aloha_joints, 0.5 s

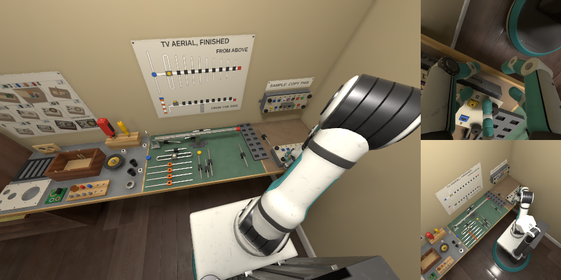R joints 57 18 122 0 40 -118, 299 -367 68, 0 0 -100, 49 87 0, 63, tips 0 -40 147, 38 -12 147, 24 33 147, -28 27 146, -38 -12 147. Torso joints 665. Base. Camera 16 167 758, 63 -14 -77, -23 -97 0
[0.994, 0.317, 2.130, 0.005, 0.690, -2.051, 0.40, 0.000, -0.040, 0.147, 0.038, -0.012, 0.147, 0.024, 0.033, 0.147, -0.028, 0.027, 0.146, -0.038, -0.012, 0.147, 0.665, 0.000, 0.000, 0.000]

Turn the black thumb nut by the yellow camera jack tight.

[0.927, 0.305, 2.151, 0.000, 0.684, -1.986, 0.40, 0.000, -0.040, 0.147, 0.039, -0.013, 0.147, 0.024, 0.032, 0.147, -0.020, 0.034, 0.147, -0.038, -0.013, 0.147, 0.665, 0.000, 0.000, 0.000]
